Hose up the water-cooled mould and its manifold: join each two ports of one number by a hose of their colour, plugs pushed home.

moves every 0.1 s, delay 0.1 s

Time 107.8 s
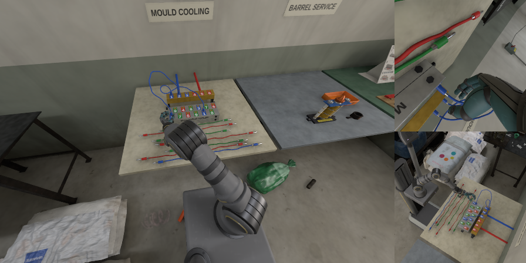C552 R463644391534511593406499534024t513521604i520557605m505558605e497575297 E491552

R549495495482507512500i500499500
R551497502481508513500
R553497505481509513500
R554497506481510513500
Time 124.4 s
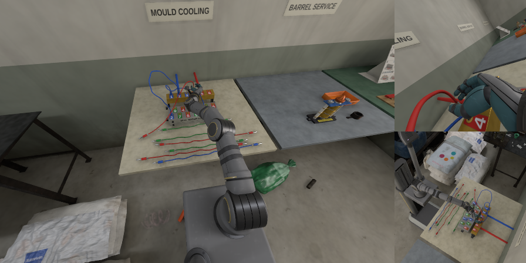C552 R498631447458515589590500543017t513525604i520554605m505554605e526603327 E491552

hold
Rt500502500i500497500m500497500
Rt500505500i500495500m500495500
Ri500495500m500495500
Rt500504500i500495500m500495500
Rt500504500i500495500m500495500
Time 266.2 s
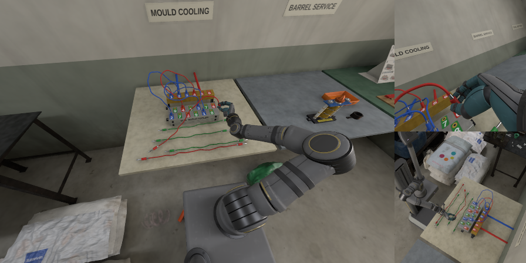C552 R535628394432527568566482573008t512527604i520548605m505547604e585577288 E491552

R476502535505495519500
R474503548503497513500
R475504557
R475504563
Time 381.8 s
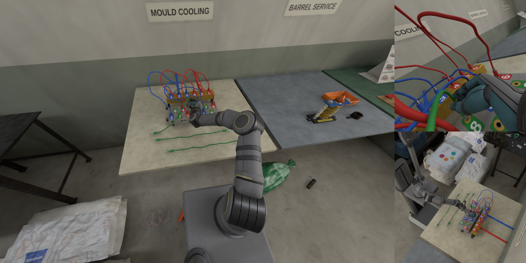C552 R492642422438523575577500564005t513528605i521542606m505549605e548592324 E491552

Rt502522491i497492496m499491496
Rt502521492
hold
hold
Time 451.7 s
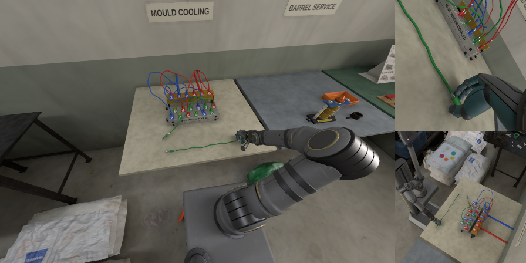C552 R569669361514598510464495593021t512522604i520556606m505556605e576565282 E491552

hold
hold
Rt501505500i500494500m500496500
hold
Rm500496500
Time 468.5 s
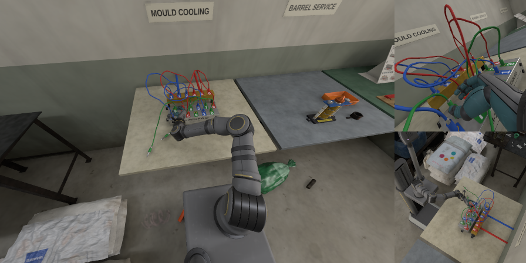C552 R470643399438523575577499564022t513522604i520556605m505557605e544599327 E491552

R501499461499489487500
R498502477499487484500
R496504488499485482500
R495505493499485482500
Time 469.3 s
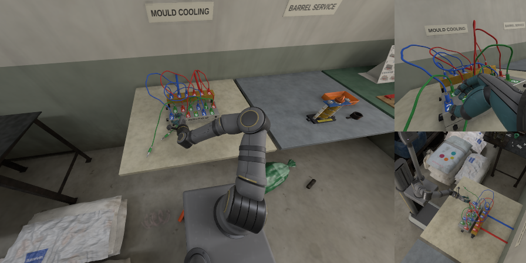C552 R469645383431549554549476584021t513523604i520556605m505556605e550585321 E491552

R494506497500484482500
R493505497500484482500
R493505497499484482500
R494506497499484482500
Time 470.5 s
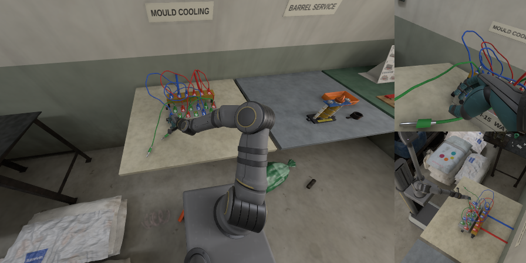C552 R463652378454587517474468591021t513523604i520556605m505556605e544572313 E491552

R492507496499481485500
R492507496499480486500
R492507496499480487500
R492508496499480487500
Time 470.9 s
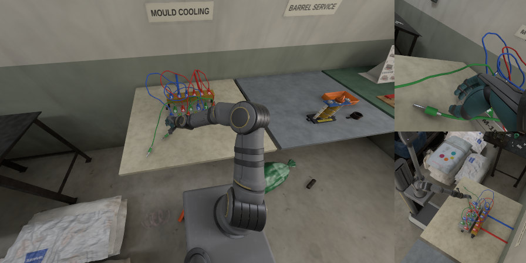C552 R460655376466594507449476583021t513523604i520556605m505556605e539570312 E491552

R492508496499480487500
R492508496498480487500
R492508496498479488500
R493507496498481489500
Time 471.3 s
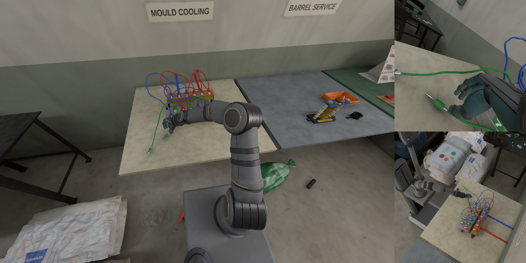C552 R458658374481598499428486568021t513523604i520556605m505556605e535572313 E491552

R494507497499483491500
R495504498499488494500
hold
hold
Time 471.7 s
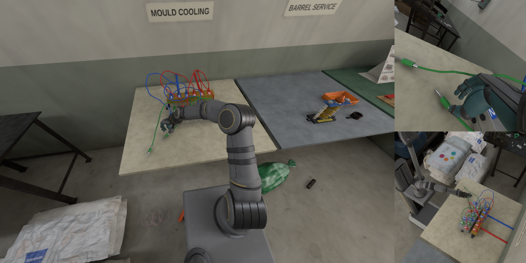C552 R457660372491599495415495553021t513523604i520556605m505556605e532574315 E491552

R499501501
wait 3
R499504499500503499500
R499508498500507499500
R499512497500510500500
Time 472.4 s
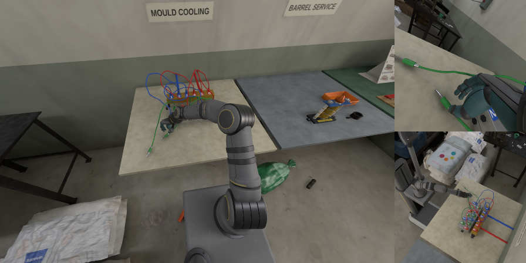C552 R456660372491600495415496553021t513523604i520556605m505556605e531575315 E491552

R499514497500511500500
R500516498500509500500
R499516499501506500500
R500512500
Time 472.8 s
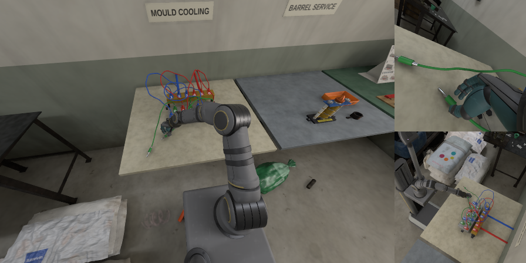C552 R456664371491600496422496562021t513523604i520556605m505556605e527574314 E491552

R500507501500501500500
R500503501
hold
hold
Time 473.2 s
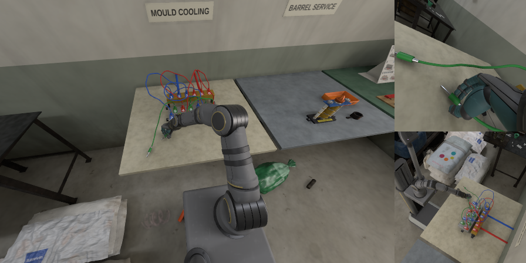C552 R456667371491600497424495564021t513523604i520556605m505556605e526574314 E491552

hold
Rt500505500i500495500m500495500
hold
Ri500495500m500495500
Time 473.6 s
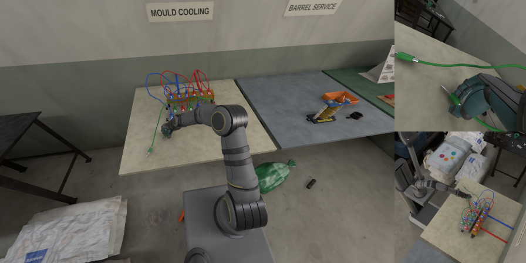C552 R456667371491600496424496564020t513523604i520556605m505556605e526575314 E491552

Rt500505500i500501500m500495500
Rt500504500i500502500m500495500
Rt500504500m500495500
Rt500502499i500498499m500499499
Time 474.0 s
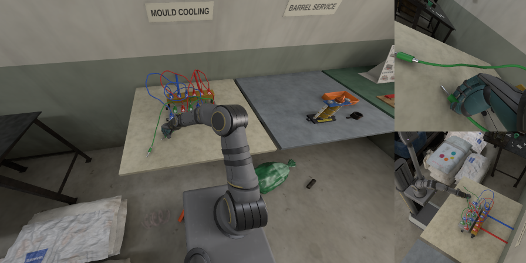C552 R456667371491600496424495564010t513529605i520553605m505550606e526575314 E491552

Rt501506498i499495499m500498498
Rt501510496i499493498m500496497
hold
Rt500506498i500497499
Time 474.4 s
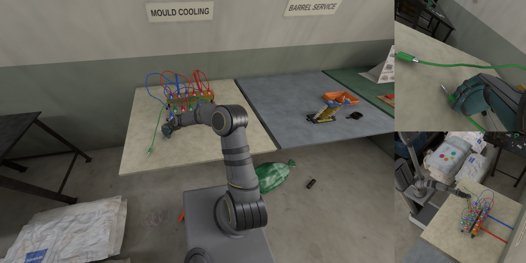C552 R456667371491600496424496564007t513530604i520551605m506549605e526575314 E491552

Rt500504499i500498500m499496499
R500502501
R500505501m499497499
R500508501
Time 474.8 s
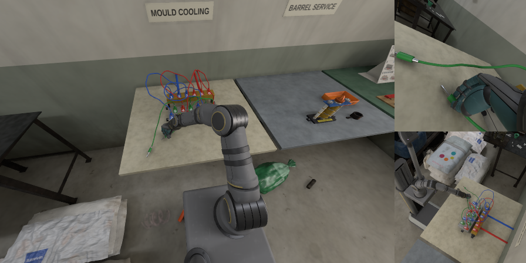C552 R456667371491600496424495564006t513531604i520550605m505549605e526575314 E491552

R499509501
R499510501
R500511500
R500511500
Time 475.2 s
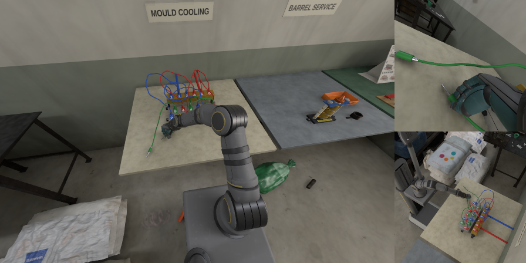C552 R456668371491600497424495565007t513530604i520550605m505548605e526575315 E491552

hold
hold
R500511500
R500512500t500507498
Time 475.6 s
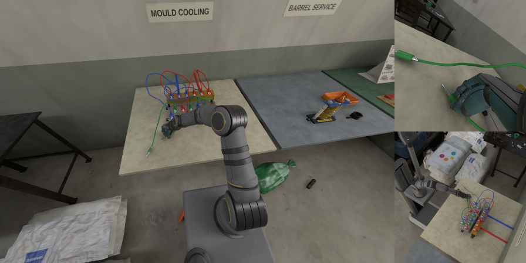C552 R456668371491600497424495565007t513529604i520550605m505548604e526576315 E491552

hold
hold
Rt499507498
Rt499506499
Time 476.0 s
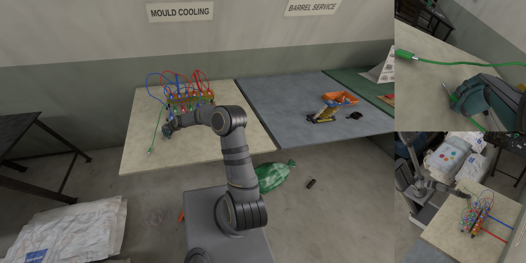C552 R456669371491600497424495565009t514528604i520552605m505549605e526576316 E491552

Rm500498499
Rt499505499
hold
Rt499507498m500497499
R500507500t500514496i499492498m500493498
R500506500t500517494i498491497m500492497
R500505500t501518494
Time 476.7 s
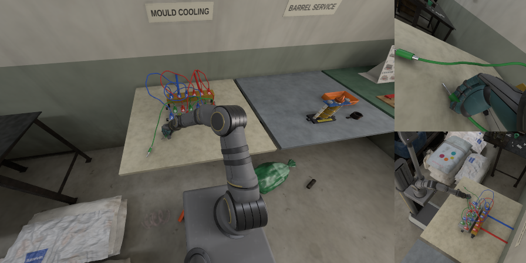C552 R456669371491600497424495565009t514529604i520552606m505549605e526576316 E491552

R500505499501500498500t501519493i498490496m499492496
R499503498505500494500t501520492m499491496
R498499498510500488500t501520492
R497494497513500484500t501521491i499489496m500490495
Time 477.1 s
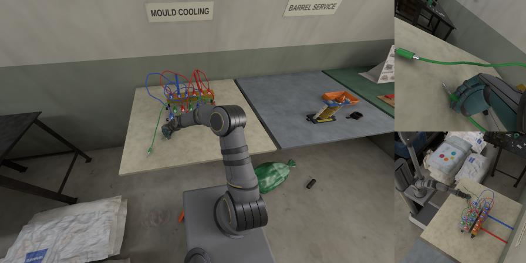C552 R456669371493600498424496564008t514529604i520552605m505549605e524575314 E491552

R496488497515500482500
R495479497516500482500t501523491i498487496m499489495
R494472498516500484500
R495475499512500489500t501523490m499488494
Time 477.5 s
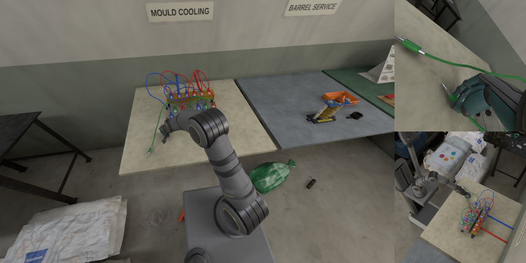C552 R456666370513598514423501564008t514529604i520551605m505549605e508569301 E491552

hold
hold
hold
R500500501
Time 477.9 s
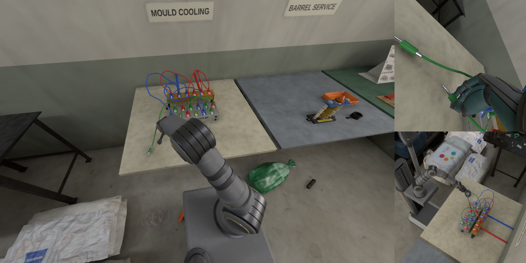C552 R455660370522595524423501564008t514530604i520551606m505549605e500568291 E491552

R501499501501499499500
R504493499505495499500
R508486498509491499500
R511481497513487499500
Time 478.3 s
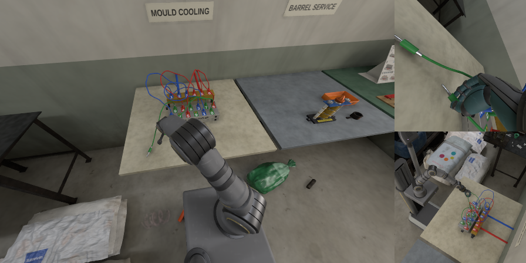C552 R456659370522594526422501563008t514530604i520551606m505549605e500567290 E491552

R513478497515485498500
R513478496516485497500
R514478496517485497500
R514479496518486496500
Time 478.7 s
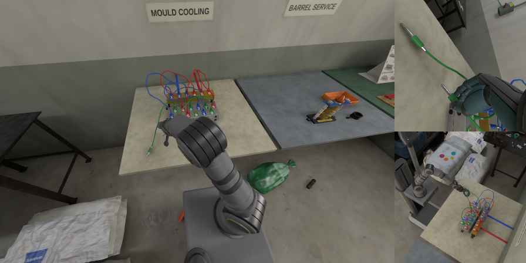C552 R460652369518587545413493549008t514530604i520551606m505549605e506561286 E491552

R514479497518487495500
R514480498519488494500
R515481499519490494500
R516482499520491493500e509492489
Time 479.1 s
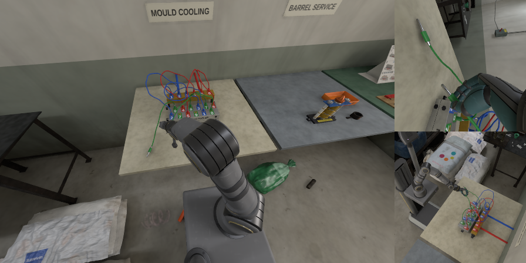C552 R464644368513575565406489532008t514530604i520551606m505549605e509557280 E491552

R517483500520492493500e509493491
R518483502520493492500
R518485503520494491500
R518486503520495490500
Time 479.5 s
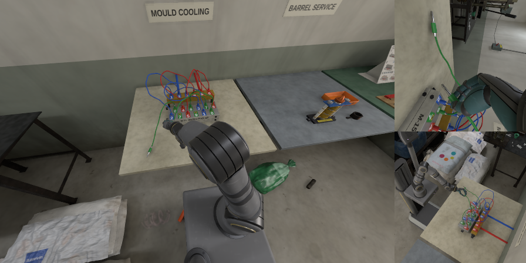C552 R470637368511556582402491519008t514530604i520551606m505549605e512555276 E491552

R518487504520496489500
R519488506520497489500
R519491509520498489500
R516499519519499489500
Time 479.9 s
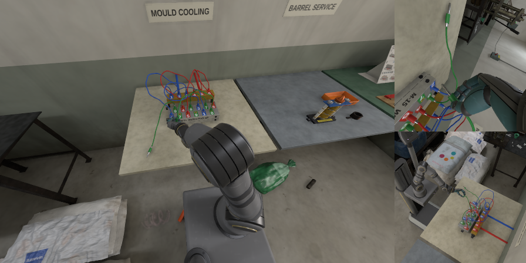C552 R476632370512533594401499513008t514530604i520551606m505549605e513555275 E491552

R512508532517499490500
R504520545511499493500
R497528553
R489530557
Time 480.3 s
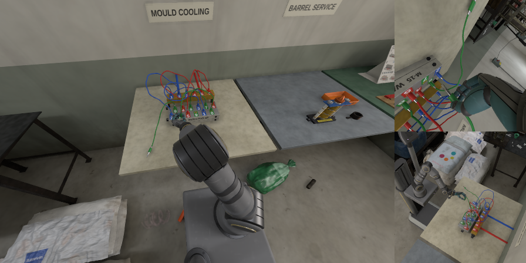C552 R481632379513512598401509512008t514530604i520551606m505549605e503561280 E491552

R484527557
R482521549
R484515539t502523490i499489496m499487493
R490509525
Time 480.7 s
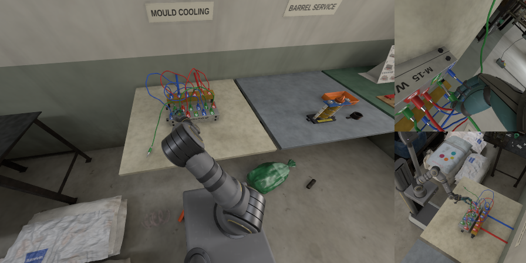C552 R476641398513510599401510512008t514530604i520551606m505549605e494576293 E491552

R494504513
hold
hold
hold
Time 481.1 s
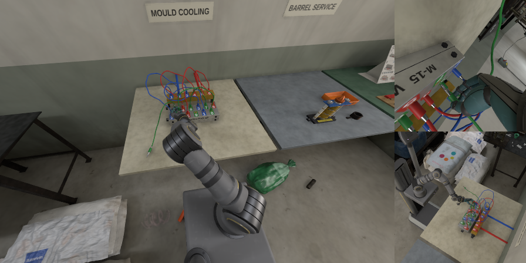C552 R474644404513511599401509512008t514530604i521551606m504549605e493580297 E491552

hold
R500502501502500497500
R500504501503500495500
R499505501503500495500
R499505501
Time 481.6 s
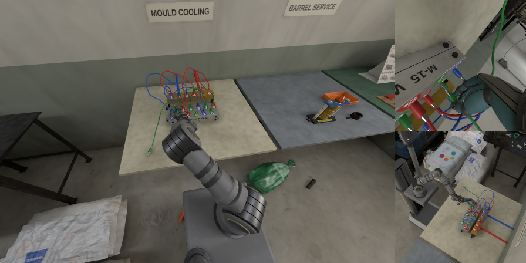C552 R474644404513509599401512512008t514530604i521551606m504549605e492581297 E491552

R500505501
R500506501
R500506501
R500506501
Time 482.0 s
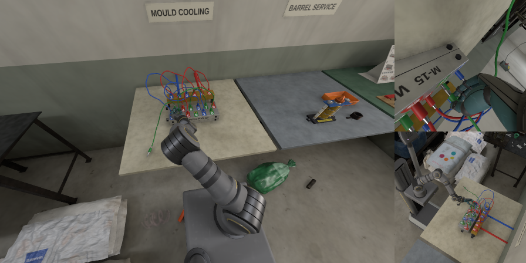C552 R474646404513507599402514512008t514530604i521551606m504549605e491583297 E491552

R500505501
R500503501
hold
hold
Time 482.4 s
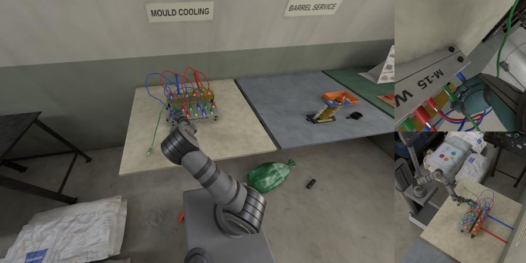C552 R474647404513507599402514512008t514530604i521551606m504549605e491584298 E491552

R500502501
R500504501500499500500
R500504501
R500503501
hold
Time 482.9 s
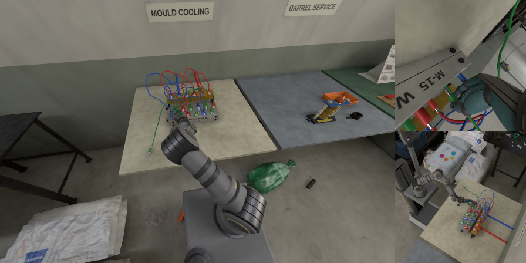C552 R474648404513507599402514512008t514530604i521551606m504549605e491584298 E491552

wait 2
R500500501t502518493i498491497m500490495
Rt501506498i499497499m500496498
R500499502500500504500t500499500i500501500m500501500
R500499503501501508500t500499500
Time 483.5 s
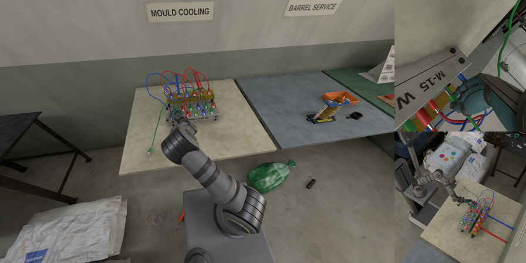C552 R474648404512507599402514511009t514529605i520552606m504549605e491584298 E491552

R500499504501502511500t500499500i500502500m500502500
R500500504501502511500t500498500i500502500m500502500
R500500503501501508500t500495500i500505500m500505500
Rt499494500i500503500m500506500
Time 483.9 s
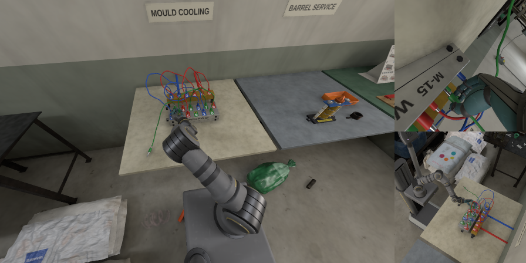C552 R474648405513507599401502513014t514526605i521554606m504552605e491585300 E491552

Rt499496500m501504500
Rt499499500m501501500
Ri499500500
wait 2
R500497501t500502500i500498500m500498500
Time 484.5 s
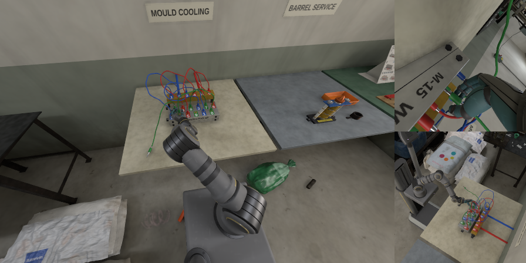C552 R474648405513507599401500513021t513522605i520557606m505556605e491586300 E491552

R500494500t500504499i500497499m500498499
R500492500t501510498i500494499m500496499
R499492500t500501500i500499500m500499500
R499492500
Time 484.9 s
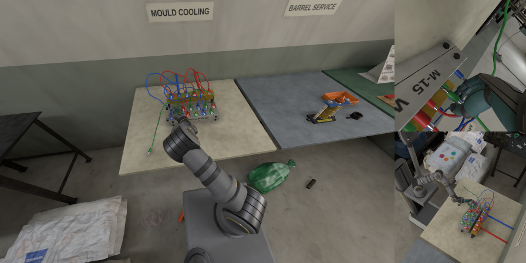C552 R474646405513507599401499513013t513528604i520553605m505553605e492585300 E491552

R499492500t499496501
R500494500
Rt500499500
hold
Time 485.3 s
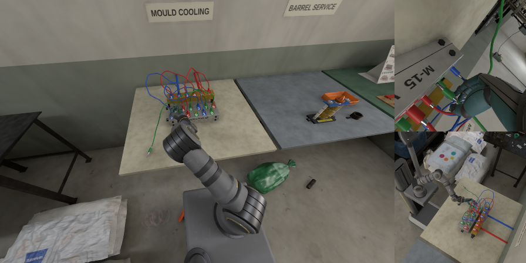C552 R474643404513507599401500513016t513525605i520554606m505554605e492583299 E491552

hold
Rt500503500i500497500m500497500
Rt500505500i500494500m500495500
Rt500505500m500495500
Rt500505500i500494500m500495500
Rt500505500i500494500m500495500
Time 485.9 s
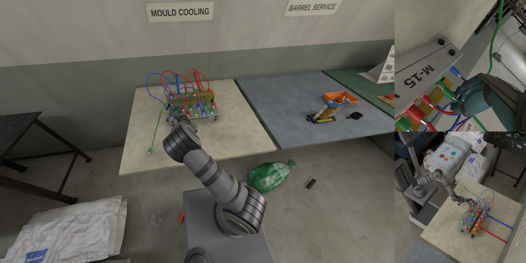C552 R474643404513507599401500513009t513528605i520550606m505550605e492582299 E491552

Rt500505500i500499500m500495500
Rt500500499i500499499m500495500
Rm500494500
Rt500500499m500494499
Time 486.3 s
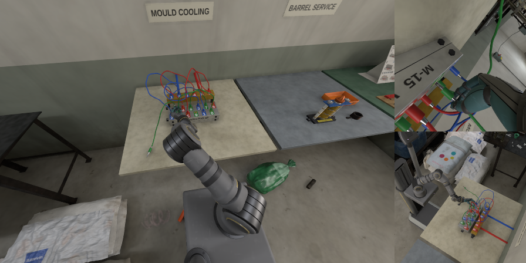C552 R474643404513507599401500513004t513530605i520548606m506545606e492582299 E491552

Rt500502499i500498499m500497499
Rt501514496i498493498m499495496
Rt502521492i498490496m498492494
hold
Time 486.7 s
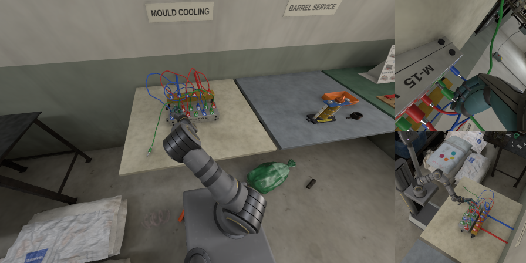C552 R474643404513507599401500513002t513530604i520547605m506542606e492582299 E491552

Rt502518493
R500501501t503518492i498490496m501492495
R500502501t503522490i497489495m502491495
R501504502t504525488i496487494m501489494
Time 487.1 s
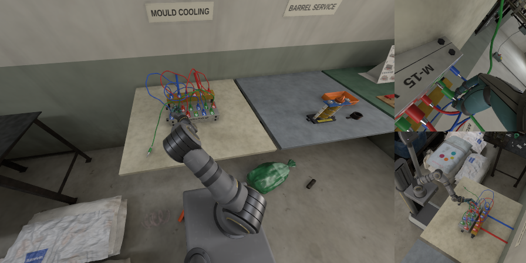C552 R474643404513507599401499513000t512533604i521546605m502541604e492583299 E491552

R501509502t504528485i496485493m501488493
R501514502t505530482i497483491m501486491
R500518501t506532480i498481491m498485490
R500522500e494515504
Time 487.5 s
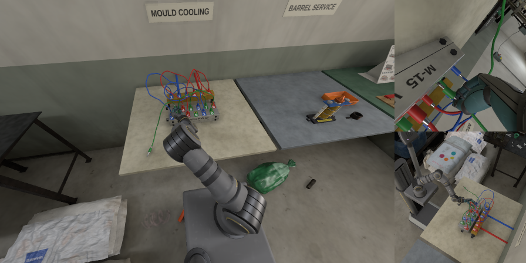C552 R474644405513506599401499513000t513535603i518546605m505541604e492584300 E491552

R500527500e493517504
R500529499t506533479i497481490m498484489
R500525497
hold
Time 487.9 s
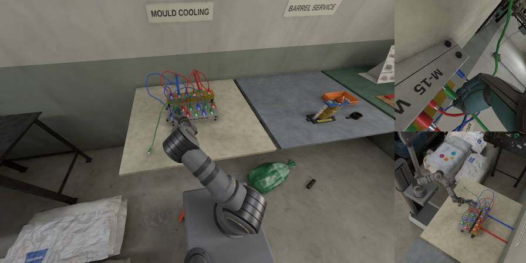C552 R474647406513505599401498513000t512535603i518545605m505541604e490588302 E491552

hold
hold
hold
R499510496
R499506496
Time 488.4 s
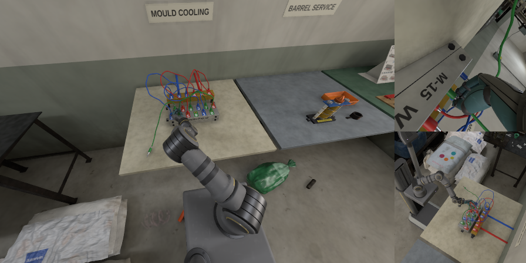C552 R474649407513505599401498513000t513535603i520545605m505541604e490589302 E491552

R499501496
R499498496
R499497496
R499497496
